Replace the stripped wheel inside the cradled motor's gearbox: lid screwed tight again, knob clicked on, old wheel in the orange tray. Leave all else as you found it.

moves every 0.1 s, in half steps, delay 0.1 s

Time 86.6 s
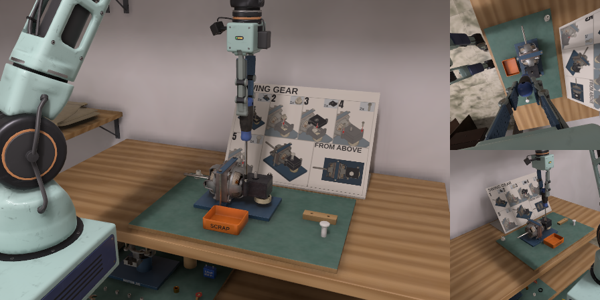C520 R509560497500600499521501598031e457474430

R500486500499542502500
R499484502500590500500
R502486501501612498500
R503490503500616500500
R503494503500616500500
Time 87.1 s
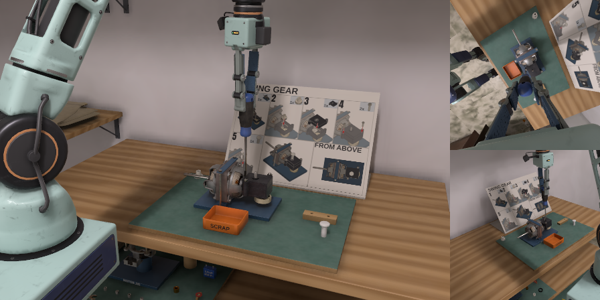C520 R509557497499600500574501567031e455473431

R503498500498614499500
R503498500501616498500
R503500500501618498500
R501500498500618500500
R501500498500616500500
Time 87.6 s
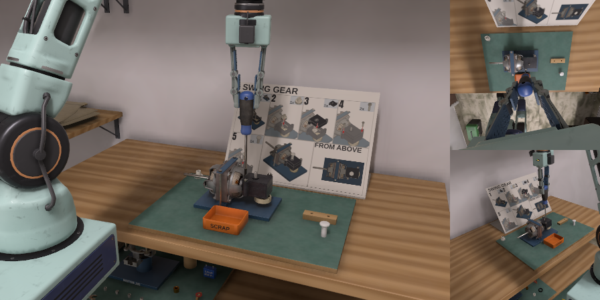C520 R510557497500600501594501465031e451473434

R501498498500616500500
R501498498501616498500
R501500498501616498500
R500500497500616500500
R500500497500616500500
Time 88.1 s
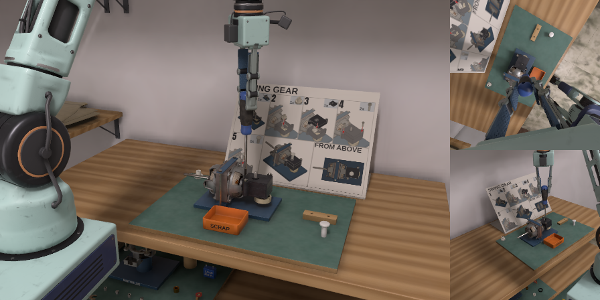C520 R511557497501600501512501401031e447473436

R500500497500616500500
R497502497501614498500
R497504497501616498500
R498506499500618500500
R498508499500618500500
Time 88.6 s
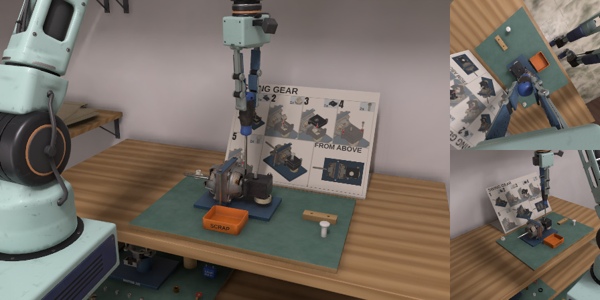C520 R510558496502600500418502443031e444473440

R498508499498616499500
R497506500501608498500
R499512502501566498500
R500518500500526500500
R500512500
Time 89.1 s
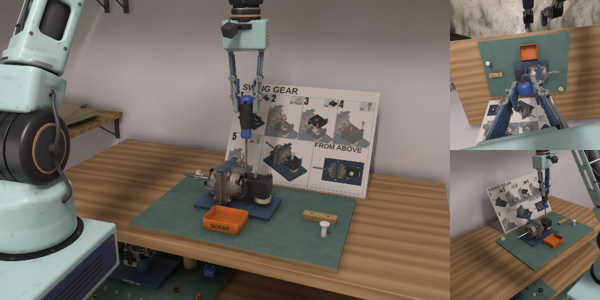C520 R510561496502600498403502525031e441475443

hold
hold
R502508501499450502500
R503508500499402502500
R503508500499384502500
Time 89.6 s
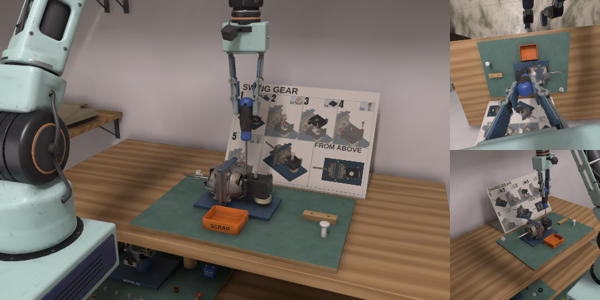C520 R510561496502600498400502502031e443474442

R503508500499380502500
R503508500499382502500
R502508501499380502500
R502508501499380502500
R500508503499382502500
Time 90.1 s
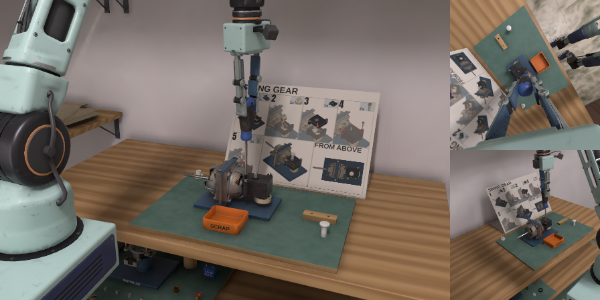C520 R510561496502600500452501412031e446473438

R500508503499380502500
R500508503499380502500
R500508503499382502500
R499508502499382502500
R499508502499380502500
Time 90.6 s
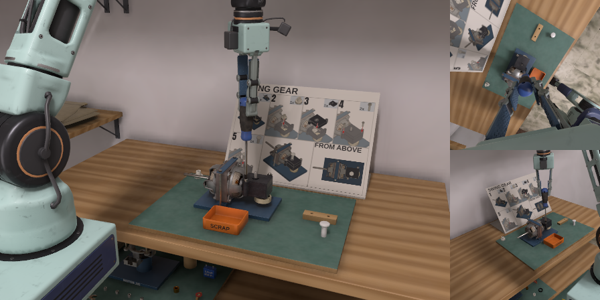C520 R510560497501600501556500417031e450473435

R499508502499382502500
R497508500499382502500
R497508500499380502500
R497508500499380502500
R497508500499380502500
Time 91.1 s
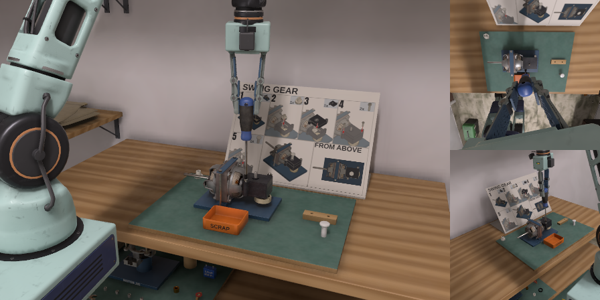C520 R510560497500600500599500512031e454473432

R497508497499380502500
R497508497499380502500
R497508497499382502500
R498508499499388502500
R500500497499430502500
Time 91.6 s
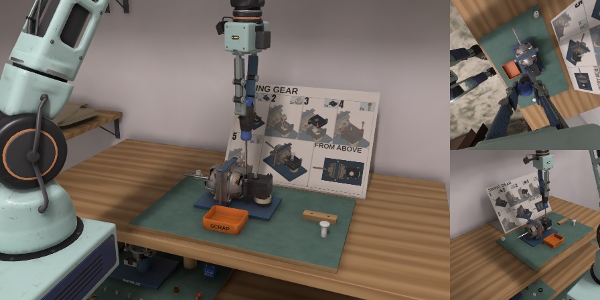C520 R509560497500600499536501593031e457474430

R501490498500480503500
R500486500502542501500
R500484503500592500500
R500486503498612499500
R502490501498614499500
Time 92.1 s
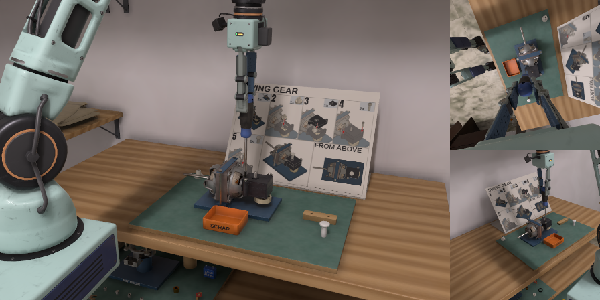C520 R509558497499600499558501582031e456473431

R503494500501616498500
R504498501501616498500
R503500500500618500500
R503500500500616500500
R501498498500618500500
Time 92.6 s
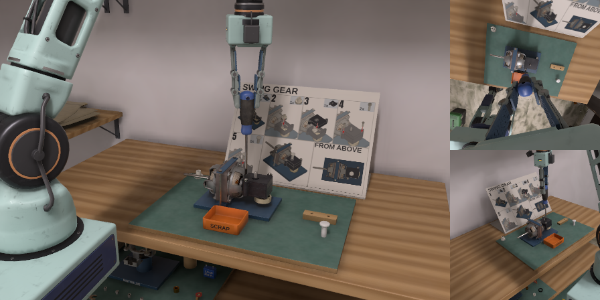C520 R510557497499600500599501487031e452473433

R501498498501616498500
R501500498501618498500
R501500498500616500500
R501498498500616500500
R500500497501618498500
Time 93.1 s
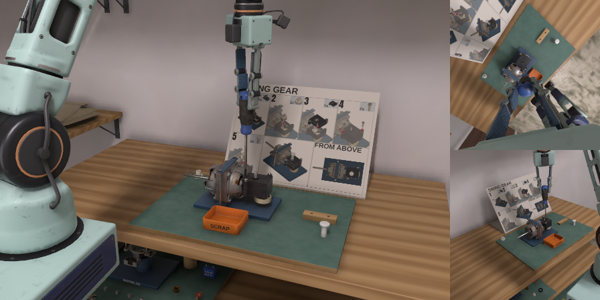C520 R510557497500600501533501406031e448473436

R500500497501616498500
R500498497500614500500
R500502497500614500500
R498506499500618500500
R497506497501618498500
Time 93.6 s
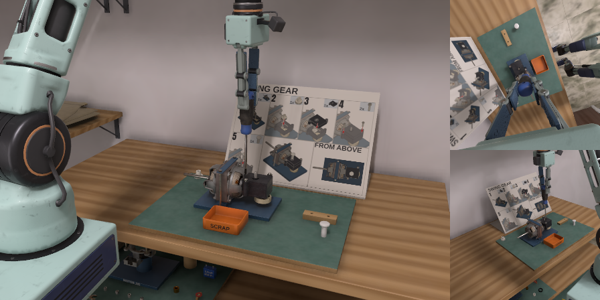C520 R510557496502600500432501427031e445473439

R497506500501616498500
R497506500500616500500
R497508500500608500500
R499514502498568499500
R498518499500526500500
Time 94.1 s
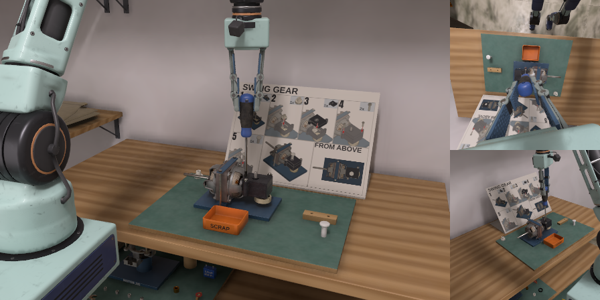C520 R510559496501600498402502521031e442475443

R501514498
R501506498500500500500
hold
hold
R500506500500450500500
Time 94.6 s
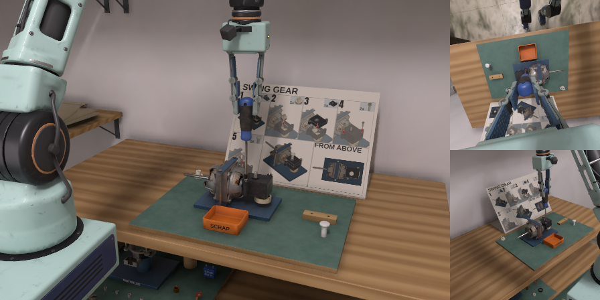C520 R510561496501600498403502525031e442475443

R503508500499402502500
R504508501499384502500
R504508501499382502500
R502508501500382500500
R502508501500380500500
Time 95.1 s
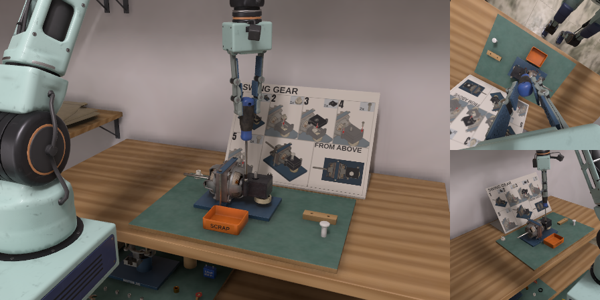C520 R510560496502600499419501441031e445473439

R503508503499380502500
R502508504499380502500
R500508503499380502500
R499508502499382502500
R499508502499380502500
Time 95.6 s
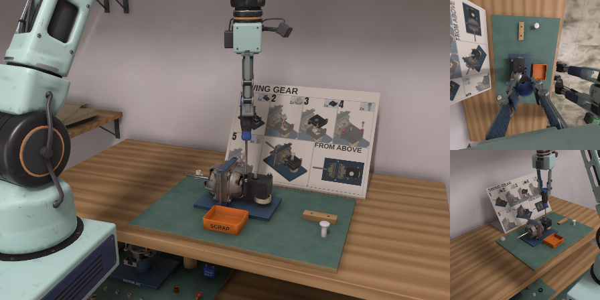C520 R511560497502600501516500401031e449473436

R499508502499382502500
R497508503499380502500
R497508503499382502500
R499510502499382502500
R497510500499382502500
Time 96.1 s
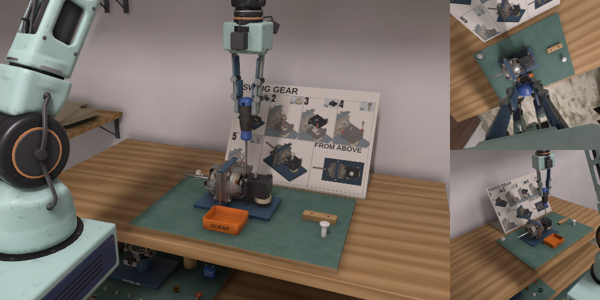C520 R510560497500600501595500468031e453473433

R497510500499380502500
R497510500499380502500
R497510497499382502500
R497510497499382502500
R497510497499380502500
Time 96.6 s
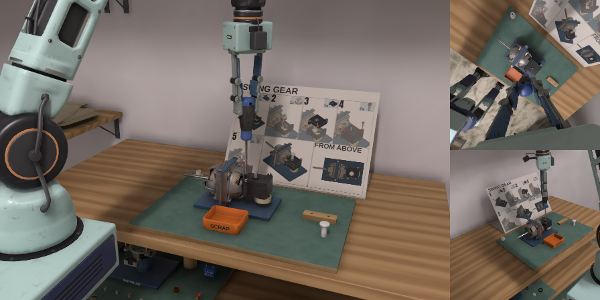C520 R510560497500600500571500570031e456473431

R498510499497390503500
R498510499499430502500
R498508499
R498502499
R500492500499498502500
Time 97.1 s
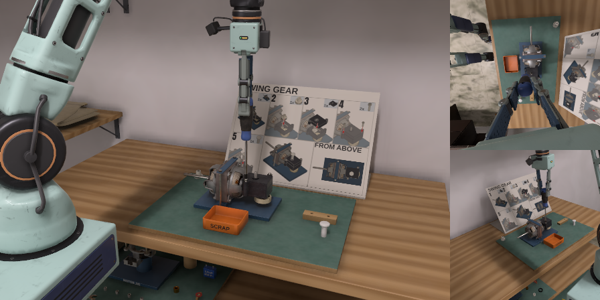C520 R509560497500600499516501599031e458474429

R500484500
R500478500
hold
R500494500
hold
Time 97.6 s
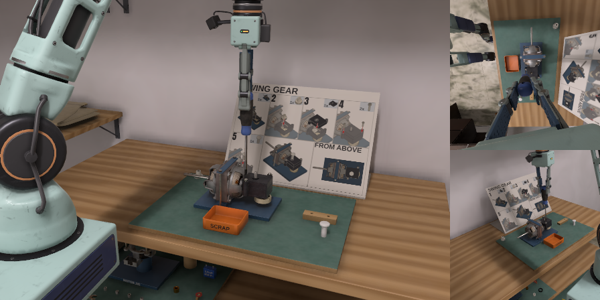C520 R509557497500600498515502599031e457473429

hold
R503488503500526500500
R507478504500554500500
R510482506500580500500
R512494508500598497500
R513500509500604497500
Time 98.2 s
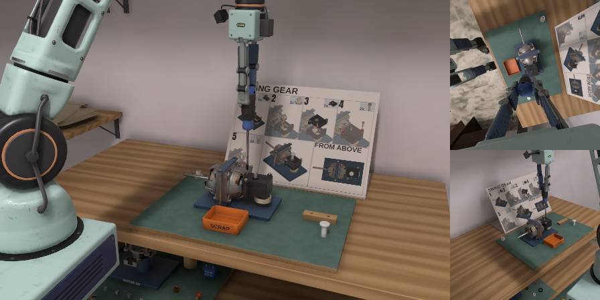C520 R511554498499600499558502582031e457474432

R513500509500608497500
R515500508498610499500
R513502506498608499500
R513502509500608497500
R512500508500608497500
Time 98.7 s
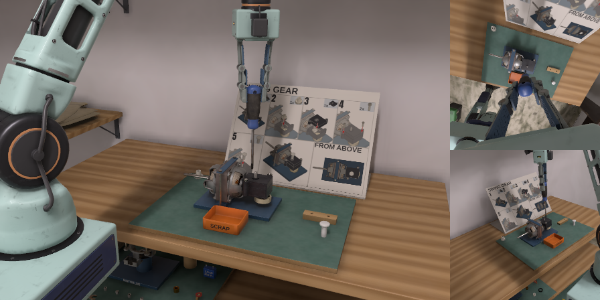C520 R515554500499600498600500495031e456476437

R513500509501610498500
R515500508500610497500
R513500509500610497500
R512500508501608498500
R513500509501608498500
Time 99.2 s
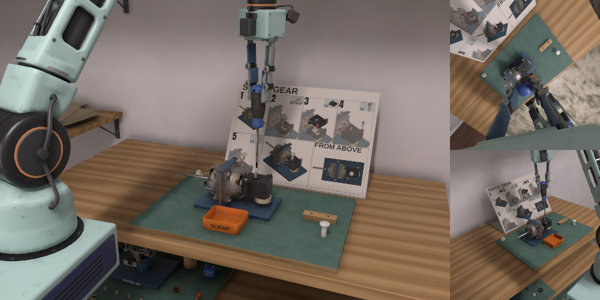C520 R518554503500600499547499412031e456479443

R515500508501608498500
R513502509501608498500
R512502508500606497500
R512502508500608497500
R513504509501608498500
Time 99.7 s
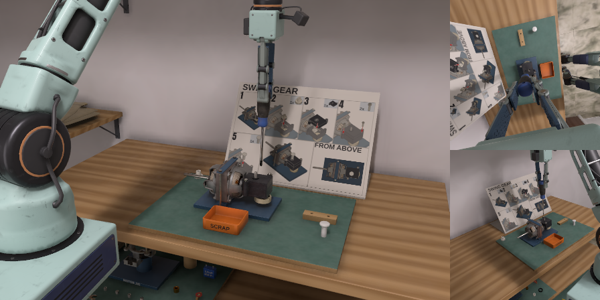C520 R522555505500600499450499413031e455483449

R515504508503608497500
R513506506501604496500
R510514506500584497500
R506520505501556498500
R504514501500530500500
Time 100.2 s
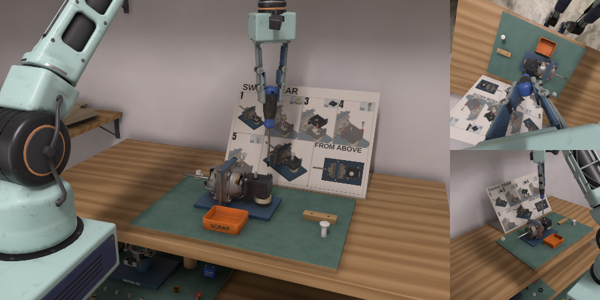C520 R525557507502600499401501485031e455486454

R500504500500510500500
hold
R500498500
hold
hold
R501504498
